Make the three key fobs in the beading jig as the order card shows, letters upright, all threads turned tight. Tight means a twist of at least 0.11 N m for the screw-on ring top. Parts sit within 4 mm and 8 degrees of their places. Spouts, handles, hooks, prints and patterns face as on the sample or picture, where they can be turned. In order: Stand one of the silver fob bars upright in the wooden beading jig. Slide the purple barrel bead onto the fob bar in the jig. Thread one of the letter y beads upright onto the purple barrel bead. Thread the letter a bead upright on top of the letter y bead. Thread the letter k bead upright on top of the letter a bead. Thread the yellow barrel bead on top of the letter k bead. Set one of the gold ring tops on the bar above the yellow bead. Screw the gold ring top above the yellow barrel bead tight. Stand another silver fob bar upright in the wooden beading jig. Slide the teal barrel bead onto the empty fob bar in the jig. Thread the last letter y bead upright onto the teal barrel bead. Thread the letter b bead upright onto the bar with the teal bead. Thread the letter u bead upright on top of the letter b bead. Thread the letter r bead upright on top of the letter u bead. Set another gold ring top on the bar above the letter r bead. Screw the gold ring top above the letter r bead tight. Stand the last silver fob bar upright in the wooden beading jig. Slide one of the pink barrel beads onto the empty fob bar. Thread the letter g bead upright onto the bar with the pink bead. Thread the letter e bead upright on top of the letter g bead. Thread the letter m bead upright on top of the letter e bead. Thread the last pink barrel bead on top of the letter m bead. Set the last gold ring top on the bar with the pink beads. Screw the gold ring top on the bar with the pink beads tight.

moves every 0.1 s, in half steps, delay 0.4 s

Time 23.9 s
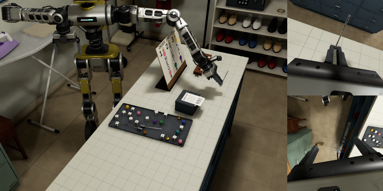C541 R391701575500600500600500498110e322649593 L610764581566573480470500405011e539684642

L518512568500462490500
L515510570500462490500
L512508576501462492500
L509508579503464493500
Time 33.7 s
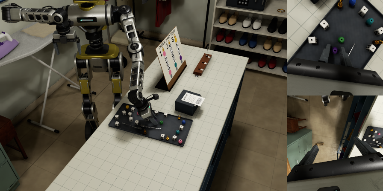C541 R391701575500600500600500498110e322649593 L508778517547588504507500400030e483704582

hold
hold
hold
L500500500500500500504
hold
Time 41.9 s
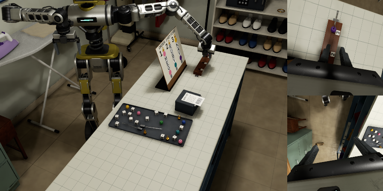C541 R391701575500600500600500498110e322649594 L601766656520588543591500459030e538678667

L467490396e495508438
L460486399502502498500e494500446
L453482402502506498500e493498452
L447482404502508500500e489496459
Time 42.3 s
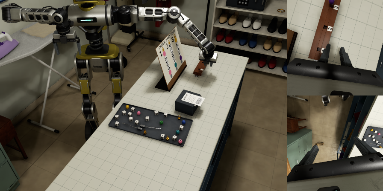C541 R391701575500600500600500498110e322649594 L599766632518588545593500463030e540683649

L442480410500510500500
L435480412500514500500
L430478416502516500500
L428480419502518500500
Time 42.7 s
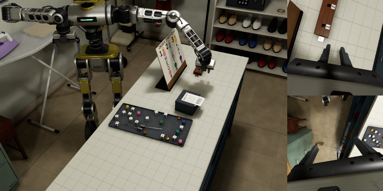C541 R391701575500600500600500498110e322649593 L589762610520587545592500460030e539684637

L423482422500520500500
L420482426500522500500
L418484427500522500500
L418488429500524500500e480488454
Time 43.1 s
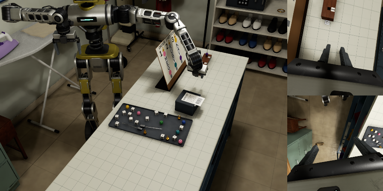C541 R391701575500600500600500498110e322648593 L575758591525587544587500451030e537683629

L415492431500528500500
L413496431500530500500
L413502431500530500500
L413506431500530502500
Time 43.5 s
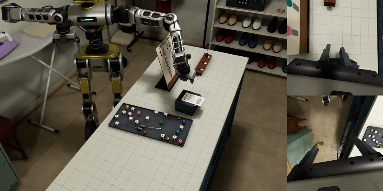C541 R391701575500600500600500498110e322648593 L558754574532586539577500437030e534681621

L413510431500532502500
L413516431500534502500
L415522431498536502500e450508444
L415528431498538502500e445508447
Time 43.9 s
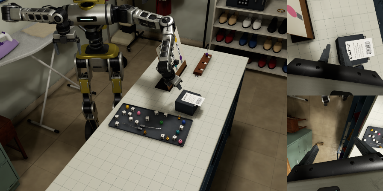C541 R391701575500600500600500498110e322648593 L539754559540586531561500421030e528680610

L418532429500538502500
L422538430500538502500
L426546431499538504500
L431548434499534504500
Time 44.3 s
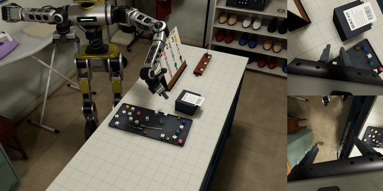C541 R391701575500600500600500498110e322648593 L520758544546587519539500408030e518682598

L448538450498526502500
L468524467498518502500
L487510485
L497504495
